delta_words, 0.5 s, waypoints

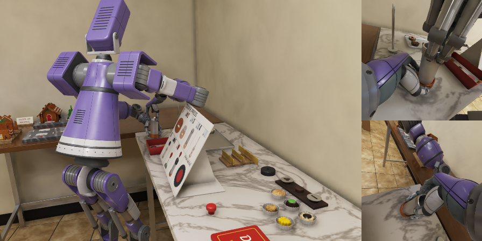R -183 443 1690, 0 100 0, -81 0 58, 41, tips 17 18 125, 24 71 125, 7 76 126, -10 42 60. L -185 542 1697, 9 65 -76, -99 -1 -13, 30, tips 16 -17 124, 15 -80 126, 6 -45 63, -10 -43 56. Base. Camera 559, -1 26 96, 100 4 0

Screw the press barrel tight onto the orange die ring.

R right 1 tipaway 0 close 15t498505499i500500500m500494498r500499499 L right 0 tipaway 0 close 15t498473493i504532492m500500500r500500500 B500500500
